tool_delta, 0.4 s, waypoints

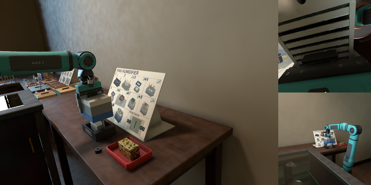R -256 285 827, -1 100 0, -79 -1 -61, 100. Camera 407, -3 27 96, 100 10 0

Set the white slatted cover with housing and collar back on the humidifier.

R500500547501500501490
